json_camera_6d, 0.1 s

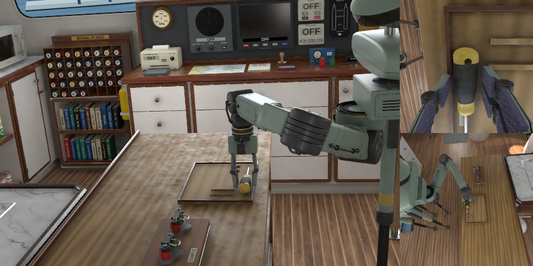R 136 141 1604, 7 95 32, -98 2 17, 43. Base. Camera 685, -7 -95 -31
{"arm": {"position": [0.136, 0.141, 1.604], "rotation": [-0.157, 0.323, -0.933, -0.985, 0.018, 0.172], "gripper": 0.043}, "base": [0.000, 0.000, 0.000]}

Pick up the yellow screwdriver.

{"arm": {"position": [0.137, 0.141, 1.605], "rotation": [-0.157, 0.323, -0.933, -0.985, 0.017, 0.171], "gripper": 0.043}, "base": [0.000, 0.000, 0.000]}
